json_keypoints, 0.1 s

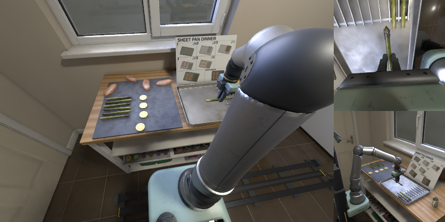R 398 -213 93, 0 0 -100, -100 -1 0, 13. Base. Head -8 51. Camera 8 139 518, 63 -9 -77, -15 -99 0
{"arm": {"points": [398.3, -213.8, 212.5, 414.6, -213.2, 92.5, 382.0, -213.4, 92.5]}, "base": [0.0, 0.0, 0.000], "head": [-0.147, 0.885]}

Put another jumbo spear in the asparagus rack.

{"arm": {"points": [400.5, -266.0, 209.5, 415.3, -266.1, 89.5, 385.8, -266.2, 89.5]}}
